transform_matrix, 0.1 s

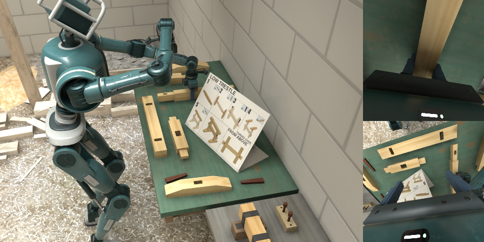R 440 46 329, 0 0 -100, 3 100 0, 110. L 605 237 19, -1 0 -100, -1 -100 0, 36. Base. Camera 168 -1490 1220, 17 77 -61, 98 -22 0
right matrix: -1.000 0.028 0.000 0.440 0.028 1.000 -0.001 0.046 -0.001 -0.001 -1.000 0.329; gripper: 0.110
left matrix: 1.000 -0.010 -0.010 0.605 -0.010 -1.000 0.001 0.237 -0.010 -0.001 -1.000 0.019; gripper: 0.036
base: 0.000 0.000 0.000

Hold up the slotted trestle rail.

right matrix: -0.978 0.210 0.000 0.443 0.210 0.978 -0.001 0.031 0.000 -0.001 -1.000 0.308; gripper: 0.080
left matrix: 1.000 0.007 -0.010 0.603 0.007 -1.000 0.001 0.236 -0.010 -0.001 -1.000 0.061; gripper: 0.000
